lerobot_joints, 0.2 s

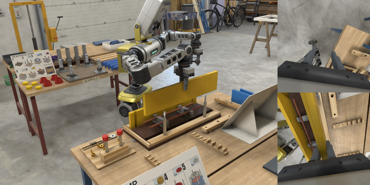R joints 91 54 -76 119 -82 103 5, 373 -202 1074, 0 0 -100, 88 -48 0, 18. L joints 92 103 -85 130 -85 96 96, 267 400 1030, 0 -1 -100, 93 -37 0, 50. Torso joints 452. Base. Camera 766 -1467 1604, -43 81 -39, 89 45 -5
{"right_j1.pos": 91.4, "right_j2.pos": 53.6, "right_j3.pos": -75.8, "right_j4.pos": 119.0, "right_j5.pos": -81.9, "right_j6.pos": 102.9, "right_j7.pos": 4.7, "right_grip.pos": 16, "left_j1.pos": 92.3, "left_j2.pos": 102.6, "left_j3.pos": -84.5, "left_j4.pos": 130.2, "left_j5.pos": -85.2, "left_j6.pos": 96.0, "left_j7.pos": 96.1, "left_grip.pos": 45, "t1.pos": 452.1, "forward.pos": 0.0, "left.pos": 0.0, "turn_left.pos": 0.0}

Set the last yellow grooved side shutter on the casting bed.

{"right_j1.pos": 87.0, "right_j2.pos": 53.3, "right_j3.pos": -80.7, "right_j4.pos": 121.7, "right_j5.pos": -87.7, "right_j6.pos": 96.7, "right_j7.pos": 6.5, "right_grip.pos": 0, "left_j1.pos": 92.3, "left_j2.pos": 102.7, "left_j3.pos": -84.5, "left_j4.pos": 130.2, "left_j5.pos": -85.2, "left_j6.pos": 96.0, "left_j7.pos": 96.0, "left_grip.pos": 45, "t1.pos": 452.0, "forward.pos": 0.1, "left.pos": 0.0, "turn_left.pos": 0.0}
